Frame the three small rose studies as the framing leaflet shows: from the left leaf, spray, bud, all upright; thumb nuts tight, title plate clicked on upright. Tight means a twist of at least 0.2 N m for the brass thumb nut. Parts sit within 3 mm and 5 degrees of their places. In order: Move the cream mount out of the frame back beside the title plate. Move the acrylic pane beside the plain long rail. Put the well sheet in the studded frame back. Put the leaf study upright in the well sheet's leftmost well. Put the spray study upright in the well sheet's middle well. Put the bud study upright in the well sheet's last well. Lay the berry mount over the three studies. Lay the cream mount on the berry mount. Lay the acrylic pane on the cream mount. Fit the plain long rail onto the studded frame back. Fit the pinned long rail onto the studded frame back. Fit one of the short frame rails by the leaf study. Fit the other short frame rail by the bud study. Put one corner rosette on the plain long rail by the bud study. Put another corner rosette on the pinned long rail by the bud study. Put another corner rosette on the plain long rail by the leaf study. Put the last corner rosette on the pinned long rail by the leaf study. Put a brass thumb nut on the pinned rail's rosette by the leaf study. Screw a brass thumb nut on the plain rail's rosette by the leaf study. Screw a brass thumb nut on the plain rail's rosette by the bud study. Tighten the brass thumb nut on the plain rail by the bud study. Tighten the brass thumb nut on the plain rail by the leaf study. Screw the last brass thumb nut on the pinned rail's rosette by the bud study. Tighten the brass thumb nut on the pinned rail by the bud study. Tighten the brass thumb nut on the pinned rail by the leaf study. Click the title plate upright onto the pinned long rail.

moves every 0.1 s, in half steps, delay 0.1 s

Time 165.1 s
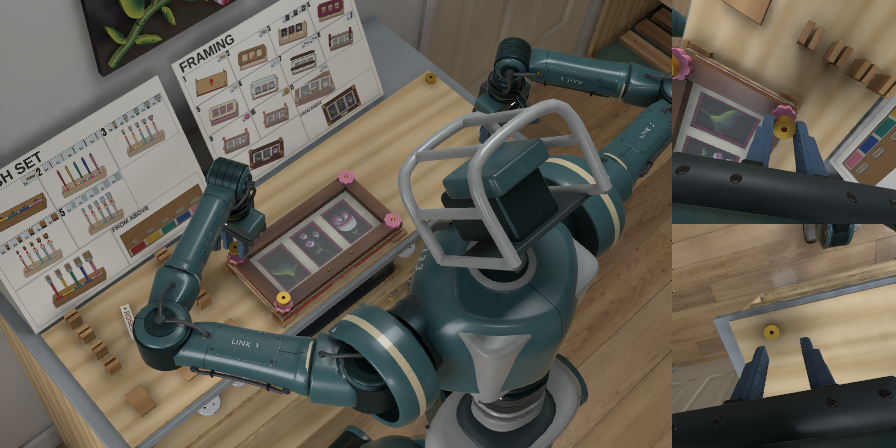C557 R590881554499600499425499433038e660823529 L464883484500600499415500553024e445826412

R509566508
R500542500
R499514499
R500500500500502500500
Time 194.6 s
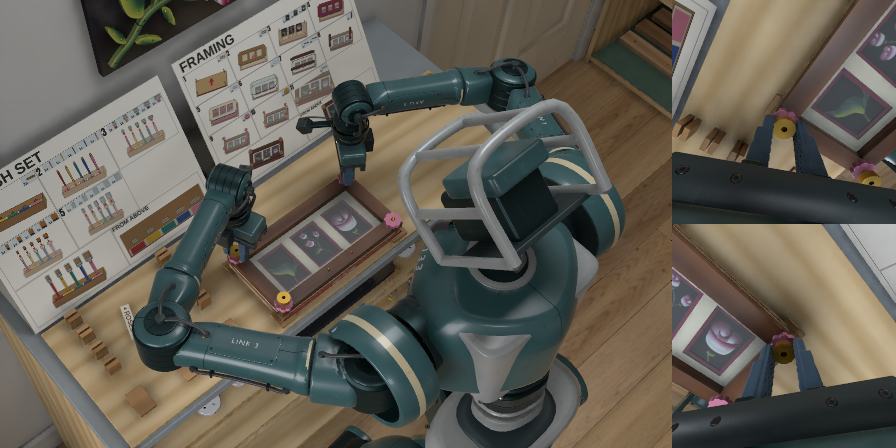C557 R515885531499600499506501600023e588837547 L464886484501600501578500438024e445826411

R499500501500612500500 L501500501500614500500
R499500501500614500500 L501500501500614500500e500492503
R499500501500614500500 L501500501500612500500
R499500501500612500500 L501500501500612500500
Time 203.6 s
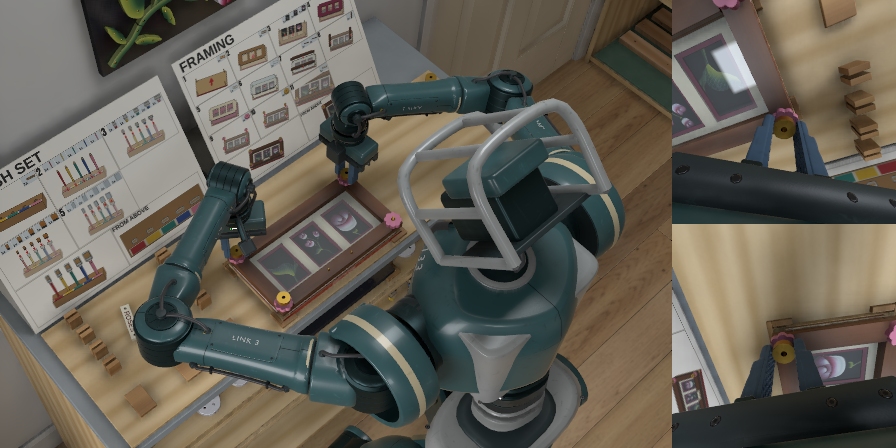C557 R515885531500600499569499428024e587842546 L465886485500600499401500486024e445825412

hold
hold
R500500500500530500500 L501500499500530500500
R500500500500554500500 L501500499500556500500
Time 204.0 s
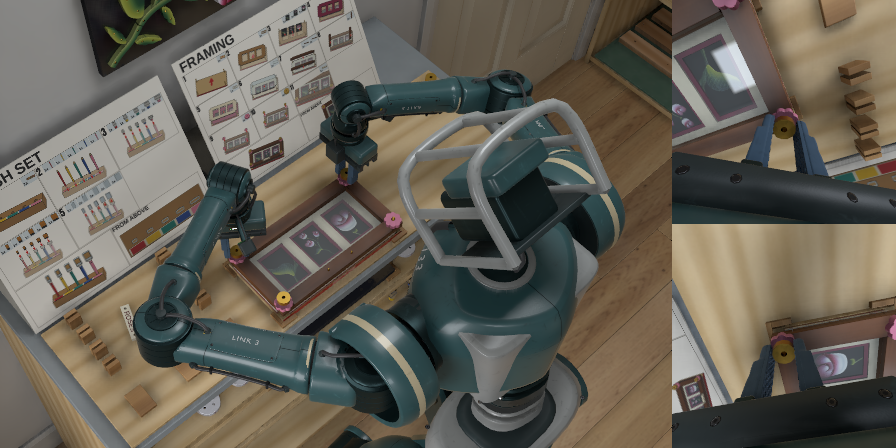C557 R515885531500600499567499426024e587843546 L465886485500600499401500489024e445825412

R500500500500542500500 L500500500500542500500
R500500500500518500500 L501500501500516500500
hold
hold
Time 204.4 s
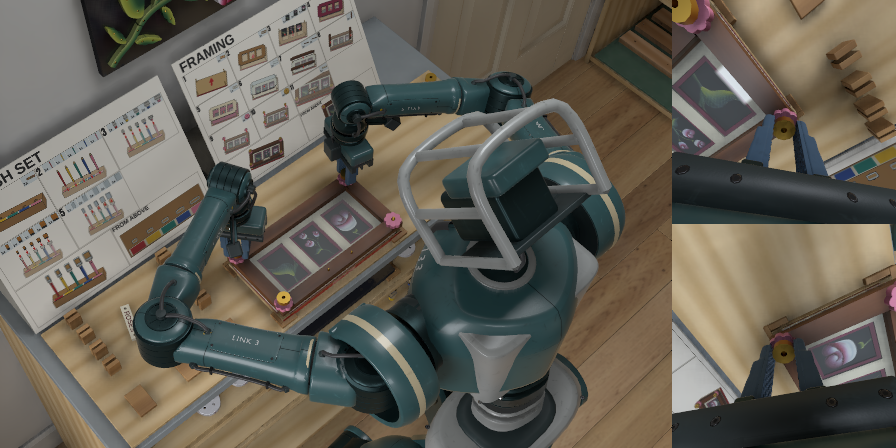C557 R515885531500600499547499412024e587843546 L465886485500600499401500513023e445825412

R500500500500500500510 L501500501500500500511
hold
hold
L499500499
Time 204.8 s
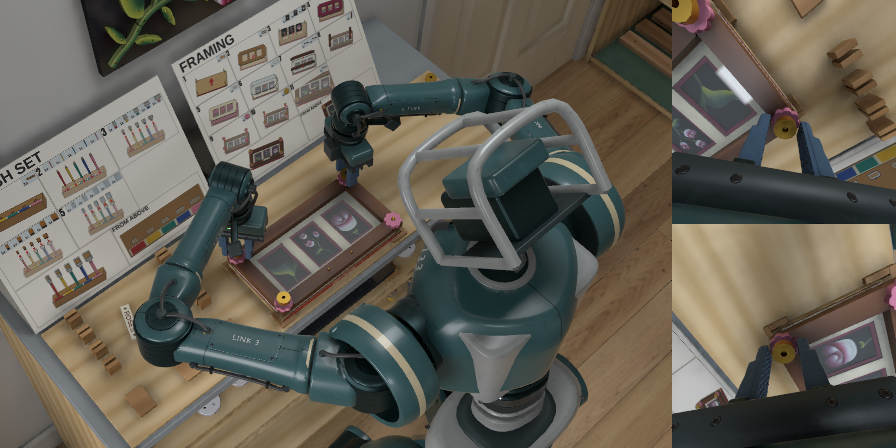C557 R515885531500600499547499411034e587843546 L465886485500600499401500513034e445825413

hold
hold
R501496501500498500505 L500496500
R505472507500488500500 L503470497500492500503
R511450518500474500500e502486504 L507446493500478500500e498470493
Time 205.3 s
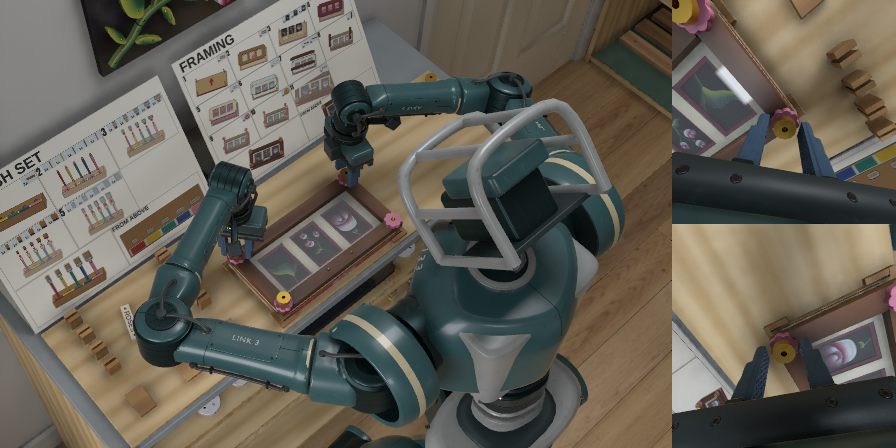C557 R515883531500600499550499413039e587842546 L465884484500600499401500511034e445824412

R522460536500446500500e522472512 L508456491500448500500e497474492
R531486550500420500500 L508482491500420500500e498488490
R535498559500408500500 L507496493500406500500
R537500558500404500500 L508498491500404500500
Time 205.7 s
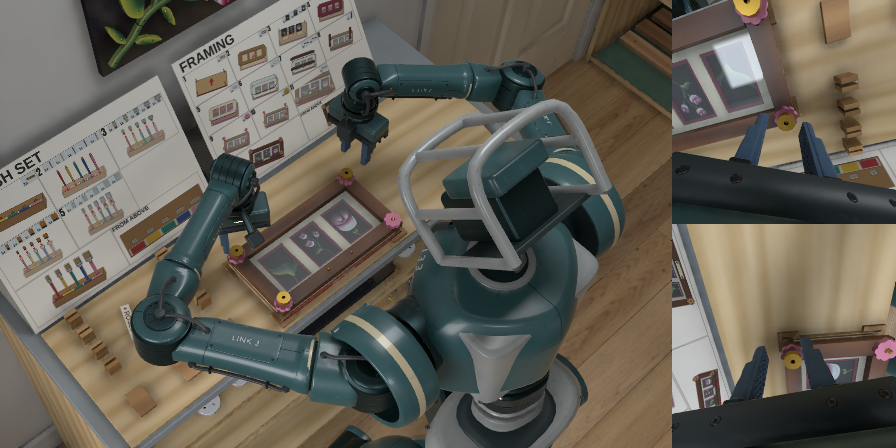C557 R521878541500600499586500449039e594838548 L466878483500600499408500460037e445820411

R537500558500404500500 L509498490501404499500
R537500558500406500500 L511500488501402499500
R535500559500406500500 L511502488500402500500
R535500559500404500500 L511502488499404499500
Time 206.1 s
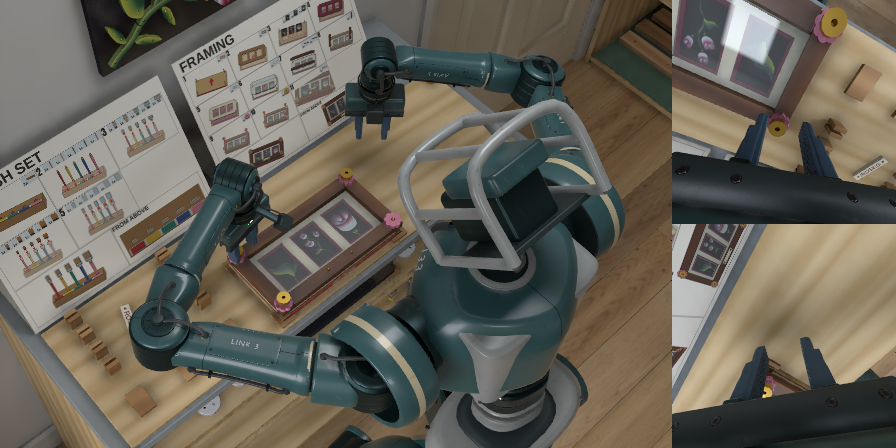C557 R529878553500600499598501517039e603835550 L469878480501600500457500410037e444821408

R537500561499404501500 L511502488500404500500e498496490
R537500558500404503500 L511500488500402500500e500492494
R537500558501404501500 L509500490500402500500e498496490
R537500558500404500500 L509500490500402500500e498498490
